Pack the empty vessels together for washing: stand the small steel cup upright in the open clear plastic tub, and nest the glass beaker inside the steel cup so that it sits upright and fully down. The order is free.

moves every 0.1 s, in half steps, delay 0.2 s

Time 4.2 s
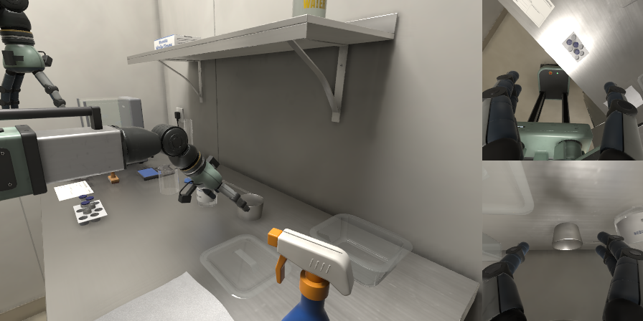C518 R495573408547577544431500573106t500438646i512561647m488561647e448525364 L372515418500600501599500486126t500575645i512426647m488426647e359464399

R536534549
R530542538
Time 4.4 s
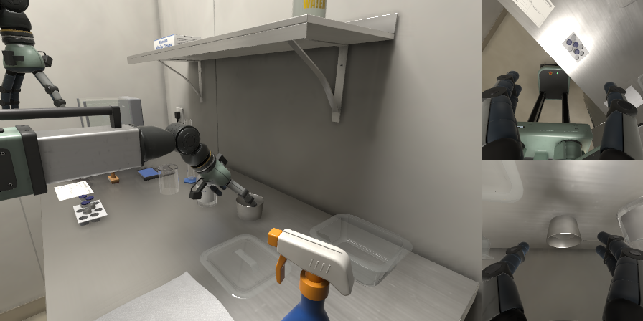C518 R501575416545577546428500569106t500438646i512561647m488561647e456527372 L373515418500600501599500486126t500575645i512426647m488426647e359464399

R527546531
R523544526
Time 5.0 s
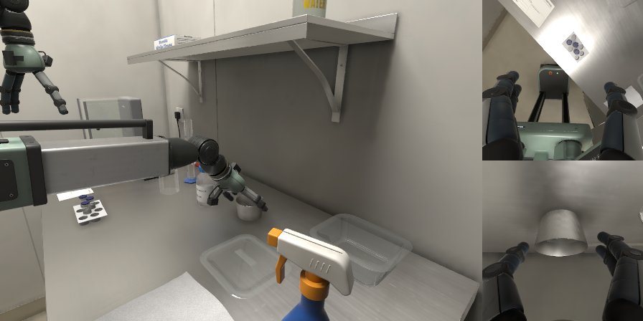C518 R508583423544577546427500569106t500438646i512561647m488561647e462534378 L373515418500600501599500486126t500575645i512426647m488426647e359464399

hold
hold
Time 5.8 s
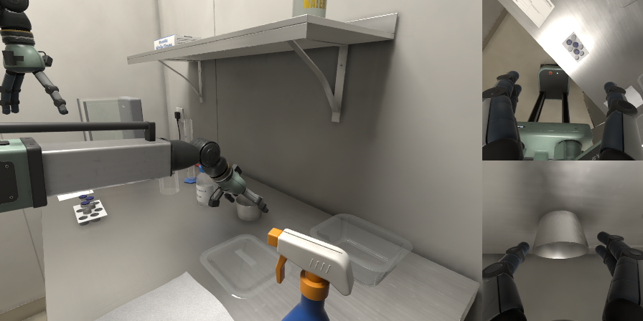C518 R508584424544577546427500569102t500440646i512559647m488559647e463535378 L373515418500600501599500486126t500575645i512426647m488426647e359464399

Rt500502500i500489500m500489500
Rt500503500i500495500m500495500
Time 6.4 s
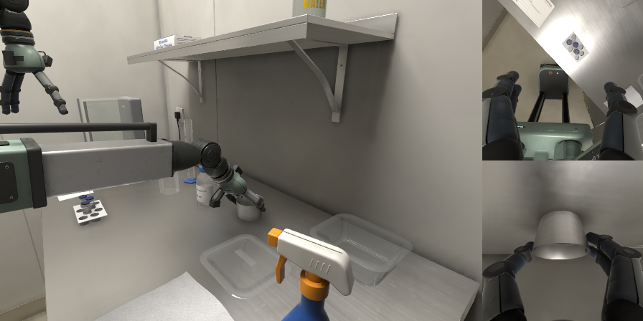C518 R508585424544577546427500569078t500449646i512543646m488544647e463535379 L373515418500600501599500486126t500575645i512426647m488426647e359464399

R503474495
R510450485t500513500i500488499m500487499
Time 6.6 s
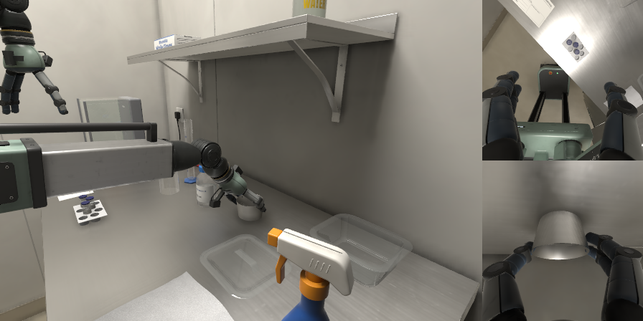C518 R509585424544577546427500569075t500450646i512542647m488543647e463535379 L373515418500600501599500486126t500575645i512426647m488426647e359464399

R530432460500504500500t500514499
R550424435500506500500
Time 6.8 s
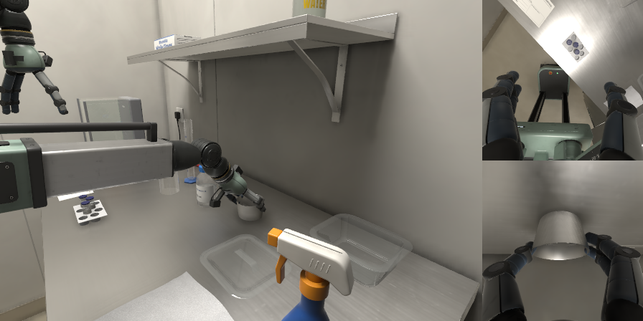C518 R509584424544577546427500569074t500450646i512541647m488542647e463535379 L373515418500600501599500486126t500575645i512426647m488426647e359464399

R569426411500508500500
R578432398500510500500
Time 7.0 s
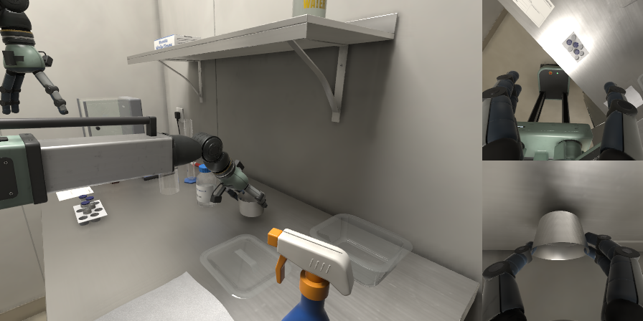C518 R511578421545577546428500569073t500450646i512540647m488542647e466528375 L373515418500600500599500486126t500575645i512426647m488426647e359464399

R582438392500512500500
R585442388500512500500
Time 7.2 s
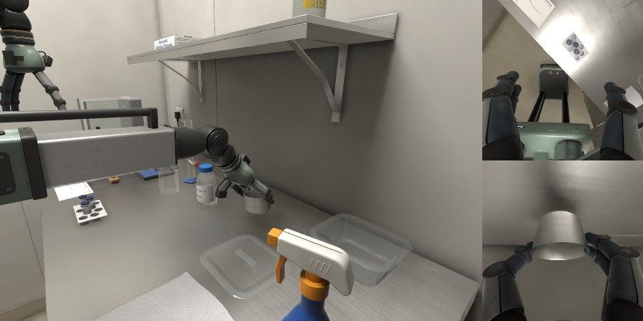C518 R517573414545577545429500571073t500451645i512540647m488542647e470524369 L373515418500600500599500486126t500575645i512426647m488426647e359464399

R587444388500512500500
R587444388500512500500
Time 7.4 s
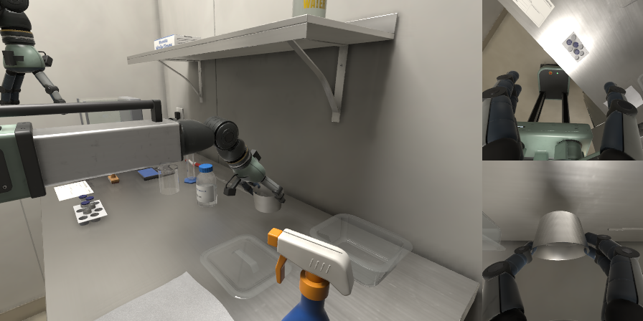C518 R521569408546577544431500572073t500451645i512540647m488542647e473522366 L373515418500600500599500486126t500575645i512426647m488426647e359464399

R587444388501512498500
R586446387500512500500
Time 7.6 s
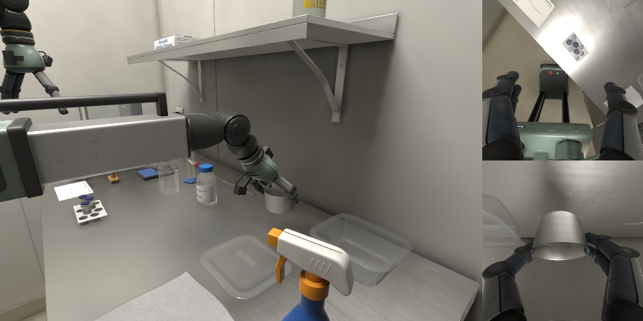C518 R530564397548577542434500575073t500451645i512540647m488542647e480517356 L373515418500600500599500486126t500575645i512426647m488426647e359464399

R587450385500512500500
R587462388500512500500
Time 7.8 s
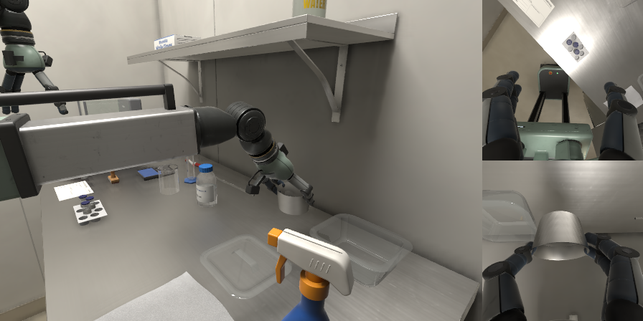C518 R537560388549577541436500577073t500451645i512540647m488542647e486513350 L373515418500600501599500486126t500575645i512426647m488426647e359464399

R581490393498512499500
R571520408499510497500
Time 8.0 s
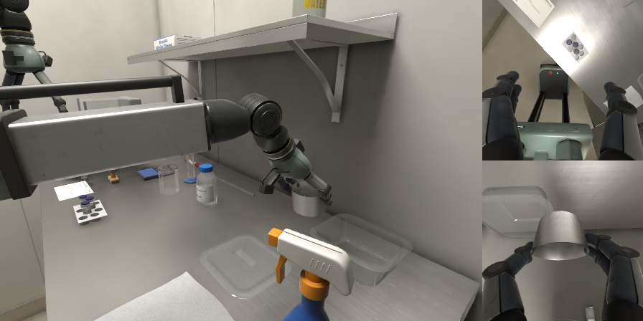C518 R542557381550577540438500579073t500451645i512540647m488542647e488512346 L373515418500600501599500486126t500575645i512426647m488426647e359464399

R548546434498508499500
R529554462500506500500
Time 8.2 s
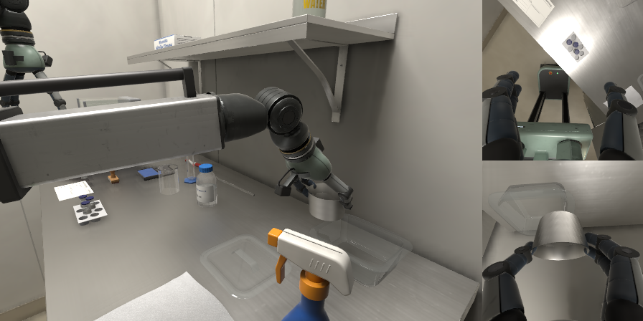C518 R549555373551577538441500580073t500451645i512540647m488542647e494510340 L373515418500600501599500486126t500575645i512426647m488426647e359464399

R511542484500504500500
hold
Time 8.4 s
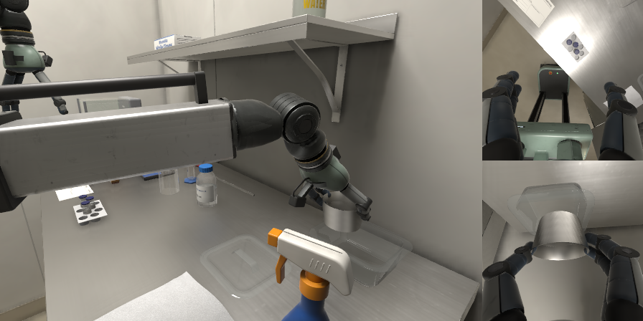C518 R555559365553577537443500582073t500451645i512540647m488542647e499515335 L373515418500600501599500486126t500575645i512426647m488426647e359464399

hold
hold
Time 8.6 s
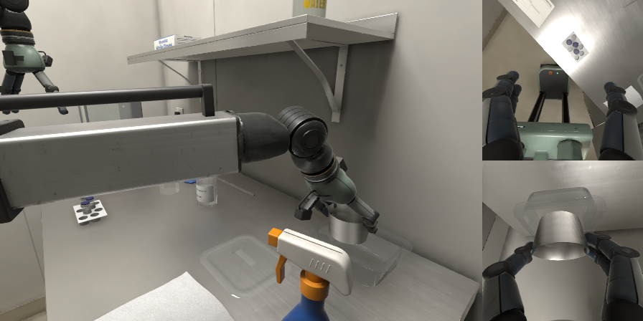C518 R555563364553577536443500582073t500451645i512540647m488542647e499516334 L373515418500600501599500486126t500575645i512426647m488426647e359464399

R497498501
hold
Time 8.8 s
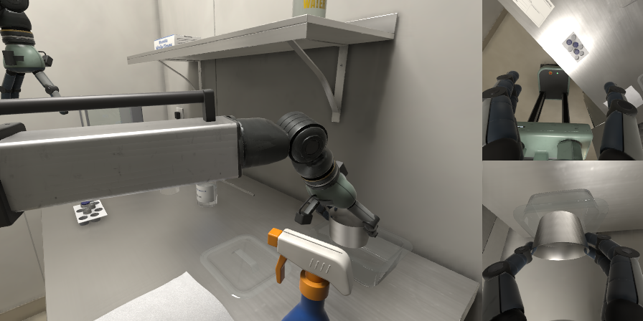C518 R556564364553577536444500583073t500451645i512540647m488542647e499517334 L373515418500600501599500486126t500575645i512426647m488426647e359464399

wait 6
R497496501
hold
hold
R515502513
R535512524500498500500
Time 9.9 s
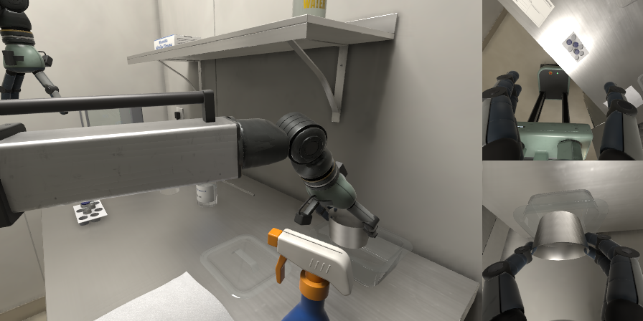C518 R556564364553577536444500583073t500451645i512540647m488542647e499517334 L373515418500600501599500486126t500575645i512426647m488426647e359464399

R553530536500496500500
R558546540
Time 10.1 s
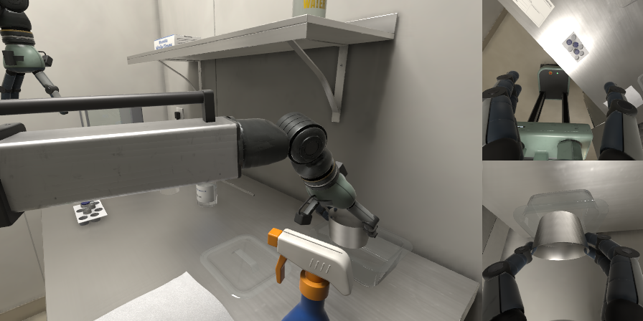C518 R556564365553577536444500583073t500451645i512540647m488542647e501518335 L373515418500600501599500486126t500575645i512426647m488426647e359464399

R544564531501496498500
R528576519
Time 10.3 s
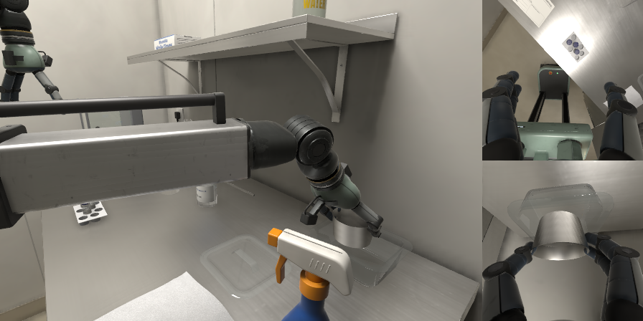C518 R561567367552577536443500582073t500451645i512540647m488542647e506521338 L373515418500600501599500486126t500575645i512426647m488426647e359464399

R512574508
R502560504
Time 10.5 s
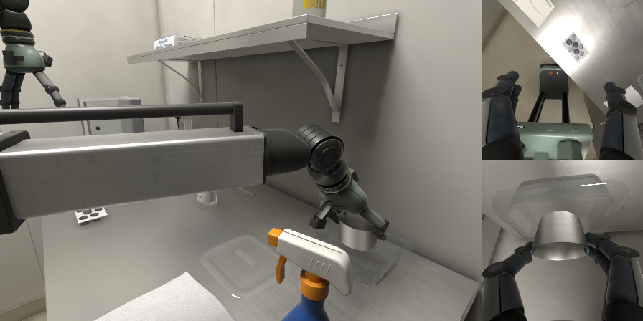C518 R564570370552577537442500582073t500451645i512540647m488542647e508523339 L373515418500600501599500486126t500575645i512426647m488426647e359464399

R499546502
R497534501
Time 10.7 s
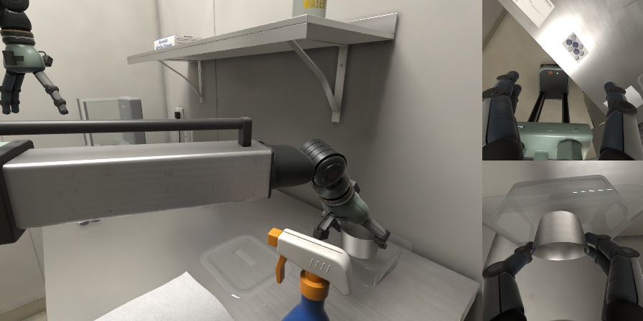C518 R566578371552576538442500581073t500451645i512540647m488542647e510531340 L373515418500600501599500486126t500575645i512426647m488426647e359464399

R497520501
hold
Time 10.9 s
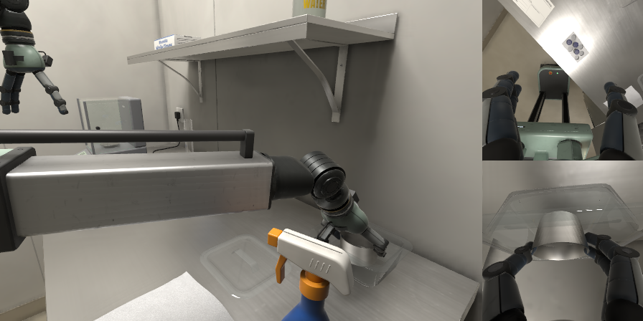C518 R566582371552576538442500581073t500451645i512540647m488542647e510534340 L373515418500600501599500486126t500575645i512426647m488426647e359464399

hold
hold
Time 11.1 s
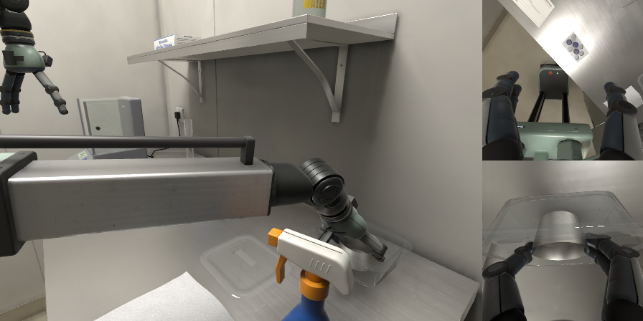C518 R566584371553576538442500581073t500451645i512540647m488542647e510535340 L373515418500600501599500486126t500575645i512426647m488426647e359464399

hold
hold
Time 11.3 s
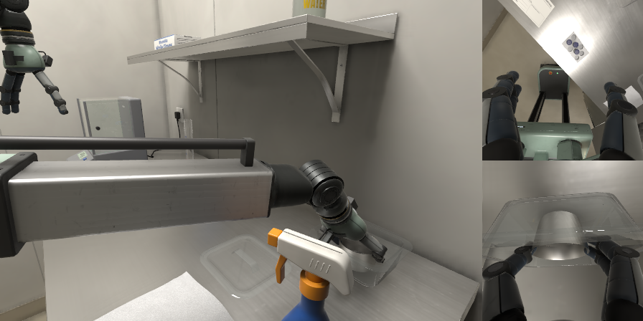C518 R566584371553576538442500581073t500451645i512540647m488542647e510535340 L373515418500600501599500486126t500575645i512426647m488426647e359464399

Rt500507500i500494499m500494499
Rt500500501i500500501m500499500
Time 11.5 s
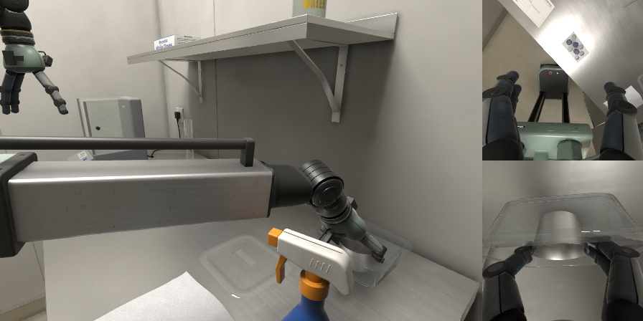C518 R566584371553576538442500581073t500451645i512540647m488542647e510535340 L373515418500600501599500486126t500575645i512426647m488426647e359464399

Rt500498500i500502500m500502500
Rt500496500i500504500m500504500
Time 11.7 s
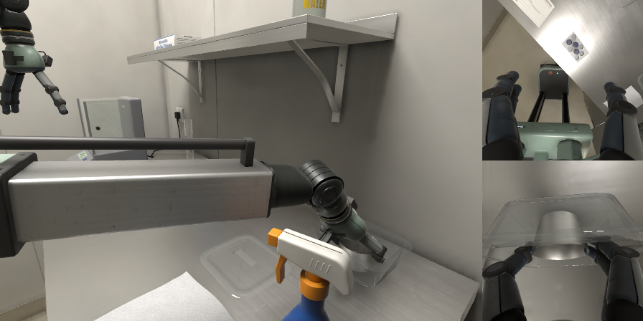C518 R566584371552576538442500581074t500450645i512540647m488542647e510535340 L373515418500600501599500486126t500575645i512426647m488426647e359464399

Rt500493500i500512500m500510500
Rt500494500
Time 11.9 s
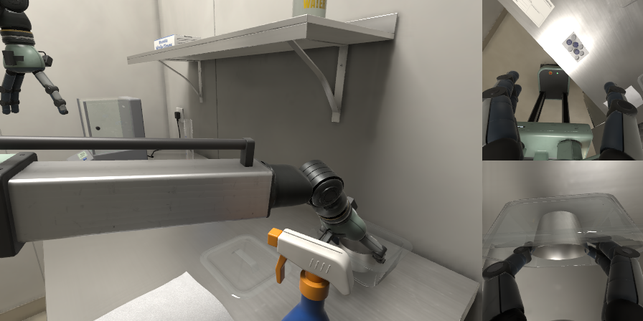C518 R566584371552576538442500581078t500448645i512542647m488544647e510535340 L373515418500600501599500486126t500575645i512426647m488426647e359464399

Rt500500499i500508500
Rt500503500m500502500
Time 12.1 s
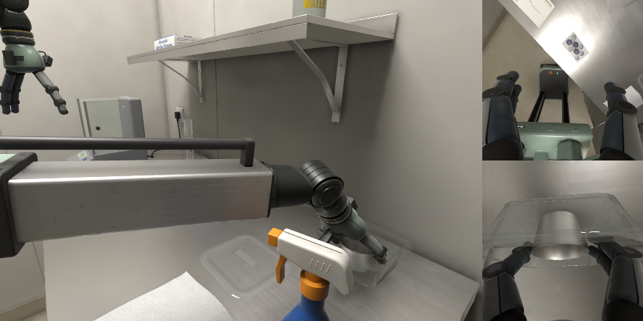C518 R566584371553576538442500581086t500445646i512548647m488548647e510535340 L373515418500600501599500486126t500575645i512426647m488426647e359464399

R498496499i500501499
R499492497
R499476497t500501500
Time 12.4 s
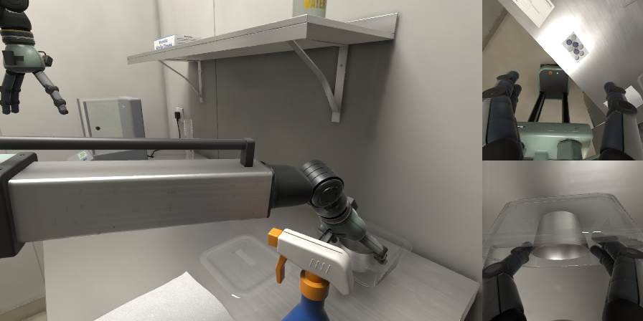C518 R566584371553576538442500581089t500446645i512552647m488552647e510535340 L373515418500600501599500486126t500575645i512426647m488426647e359464399

R501452498
R494422501
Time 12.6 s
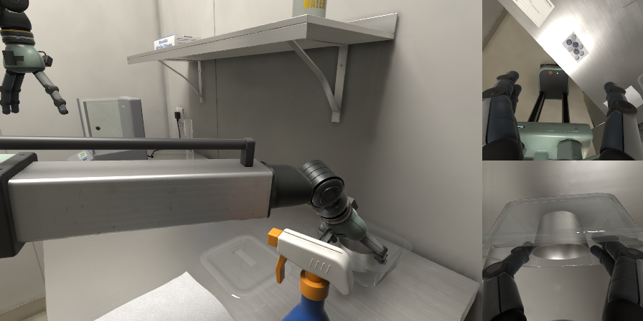C518 R566583370552576538442500581089t500446646i512552646m488552647e510534339 L373515418500600501599500486126t500575645i512426647m488426647e359464399

R485396507500498500500
R457394519500496500500
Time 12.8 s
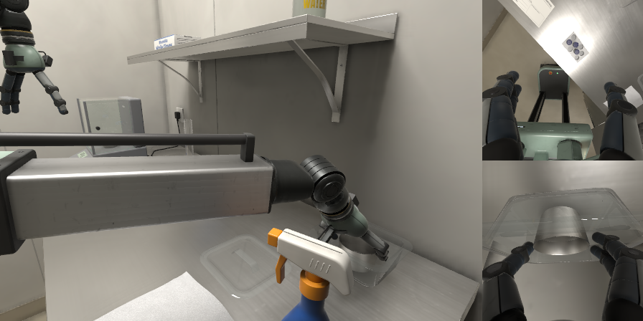C518 R566579370553576538442500581088t500447645i512552646m488552647e510530339 L373515418500600501599500486126t500575645i512426647m488426647e359464399

R423412537500492500500
R390440553500490500500
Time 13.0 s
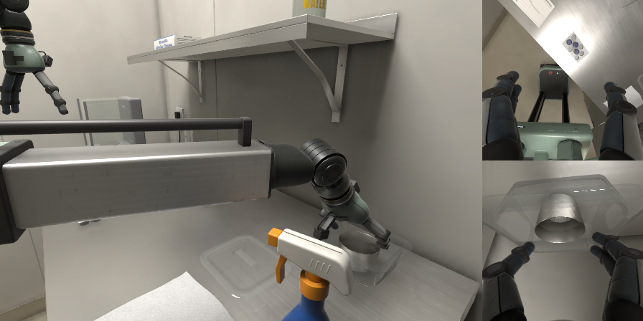C518 R565573371552576538442500581088t500447645i512553646m488552647e510527339 L373515418500600501599500486126t500575645i512426647m488426647e359464399

R372464562500488500500
R364476566500486500500
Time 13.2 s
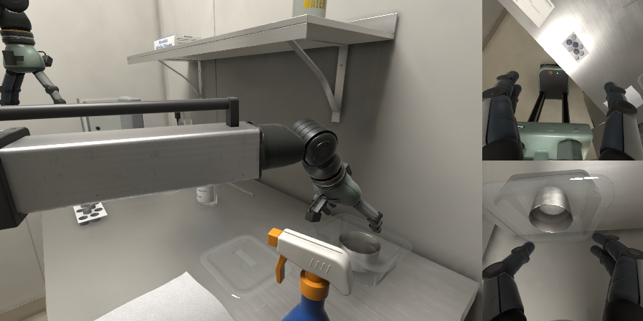C518 R557565375551576539439500579088t500447645i512553646m488552647e502519342 L373515418500600501599500486126t500575645i512426647m488426647e359464399

R361486567500486500500
R361490567500484500500
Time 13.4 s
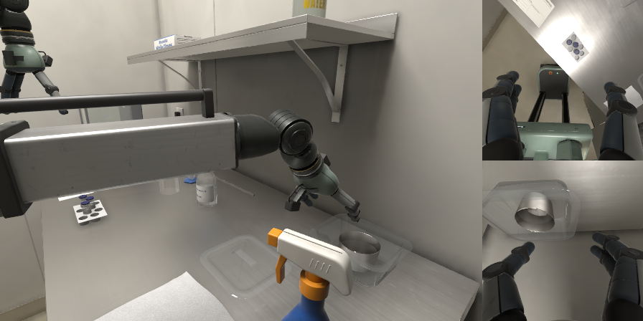C518 R547563380550576541437500577088t500447645i512553646m488552647e493517345 L373515418500600501599500486126t500575645i512426647m488426647e359464399

R361490567500484500500
R361490567499484502500
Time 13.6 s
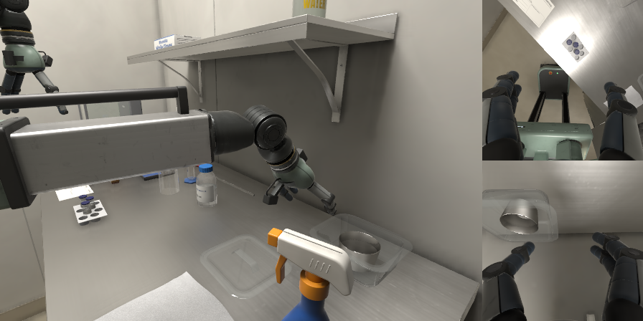C518 R539562384549576542434500576088t500447645i512553646m488552647e489516346 L373515418500600501599500486126t500575645i512426647m488426647e359464399

R361490567499484502500
R361490567500484500500
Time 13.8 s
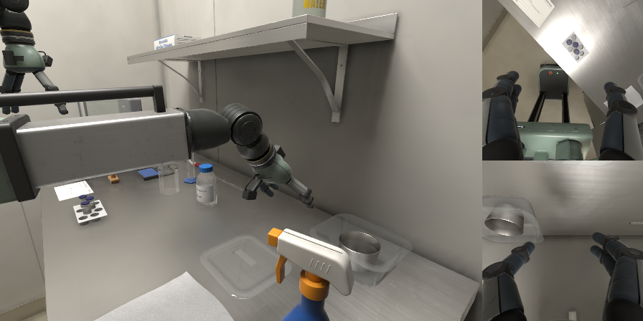C518 R526562391547576545431500572088t500447645i512553646m488552647e475516351 L373515418500600501599500486126t500575645i512426647m488426647e359464399

R361490567500482500500
R363490568500482500500
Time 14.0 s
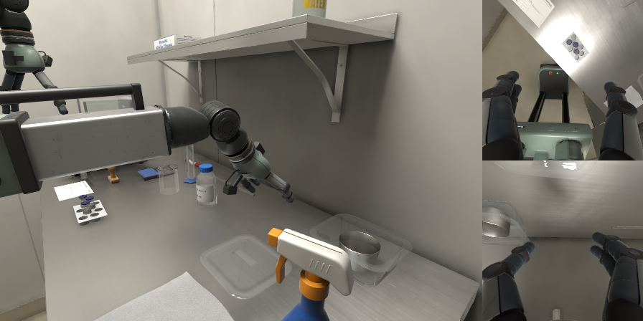C518 R515561396545577546428500569088t500447645i512553646m488552647e467515354 L373515418500600501599500486126t500575645i512426647m488426647e359464399

R363490571500482500500
R365490572502482501500
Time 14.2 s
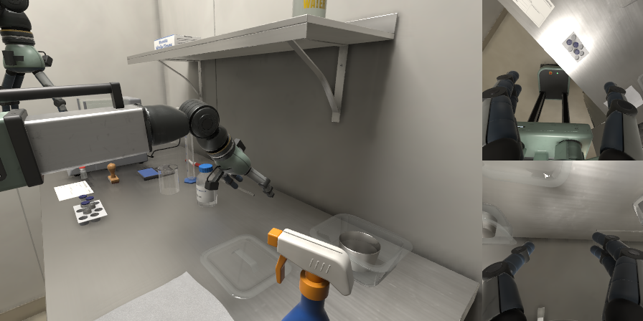C518 R504560401543577548424501566088t500447645i512553646m488552647e458515357 L373515418500600501599500486126t500575645i512426647m488426647e359464399

R364490574502482501500
R367490576500482500500
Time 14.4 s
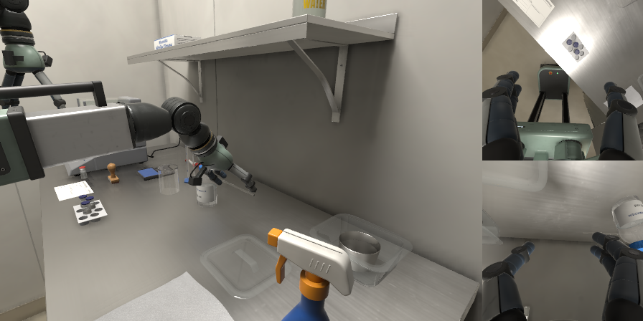C518 R494560407540576550422501562088t500447645i512553646m488552647e450515360 L373515418500600501599500486126t500575645i512426647m488426647e359464399

R368490579500484500500
R370490583499484502500
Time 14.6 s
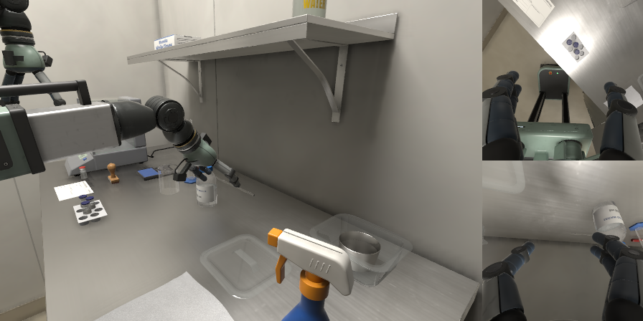C518 R483559413538576552419500558088t500447645i512553646m488552647e443514363 L373515418500600501599500486126t500575645i512426647m488426647e359464399

R373490585499484502500
R376490592500484500500
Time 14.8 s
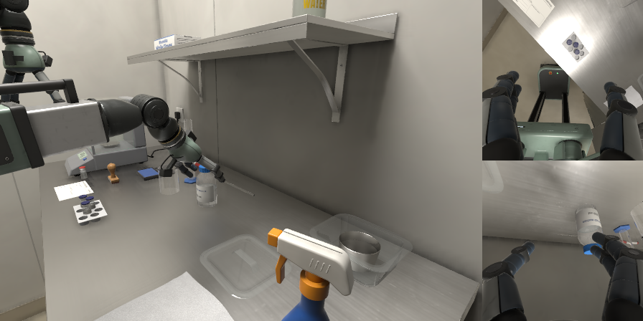C518 R473559419536577554416500555088t500447645i512553646m488552647e435514367 L372515418500600501599500486126t500575645i512426647m488426647e359464399

R382490596500484500500
R385492603502484501500
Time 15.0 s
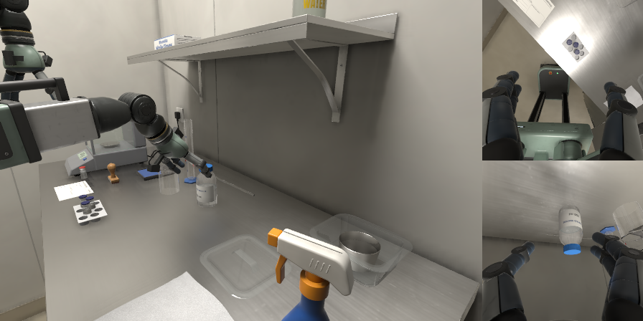C518 R464558426533577555414500551088t500447645i512553646m488552647e429513372 L372515418500600501599500486126t500575645i512426647m488426647e359464399

R390494606502484501500
R394500607502486501500
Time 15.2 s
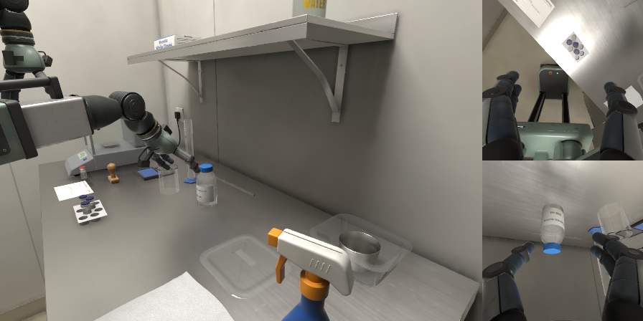C518 R455557434531577556412501548088t500447645i512553646m488552647e423513378 L372515418500600501599500486126t500575645i512426647m488426647e359464399

R402510603500488500500
R417522588500490500500
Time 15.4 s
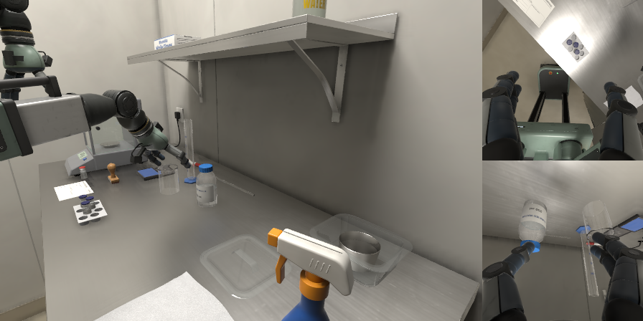C518 R449557440529577557411500545088t500447645i512553646m488552647e421512381 L372515418500600501599500486126t500575645i512426647m488426647e359464399

R438536564500490500500
R460536540
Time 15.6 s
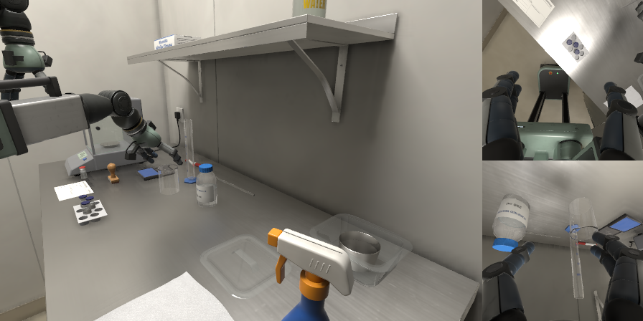C518 R440559450527577558409500542088t500447645i512553646m488552647e413513392 L372515418500600501599500486126t500575645i512426647m488426647e359464399

R479526520
hold
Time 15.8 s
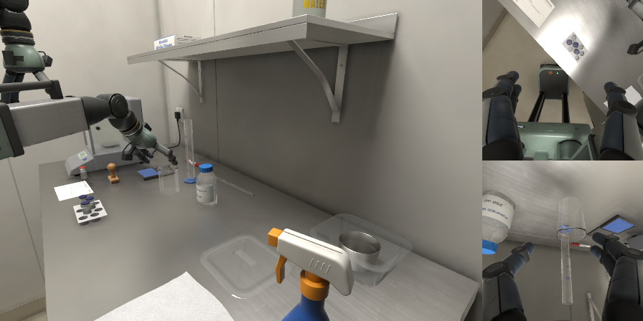C518 R436561454526577559408500540088t500447645i512553646m488552647e412514394 L372515418500600501599500486126t500575645i512426647m488426647e359464399

hold
R500500500
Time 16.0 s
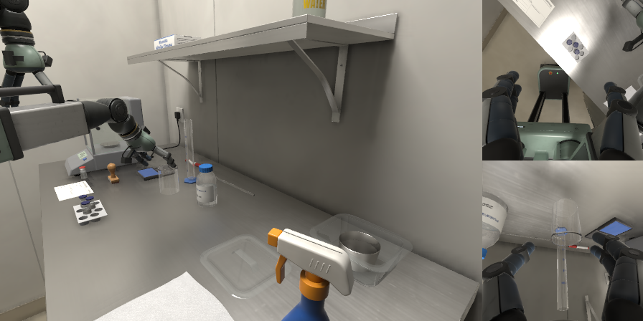C518 R435563455525577559408500539088t500447645i512553646m488552647e411517396 L372515418500600501599500486126t500575645i512426647m488426647e359464399

hold
hold
hold
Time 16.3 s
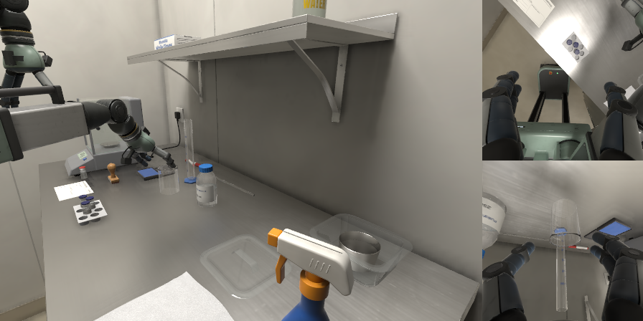C518 R435564455525577559408500539088t500447645i512553646m488552647e410517396 L372515418500600501599500486126t500575645i512426647m488426647e359464399

hold
R501500498
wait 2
R496508512t500497500i500502500m500502500
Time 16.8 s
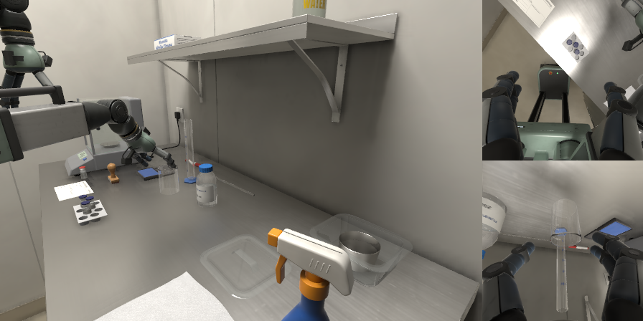C518 R435564455525577559408500539088t500447645i512553646m488552647e411518396 L372515418500600501599500486126t500575645i512426647m488426647e359464399

R495518525
R497530537t500498500
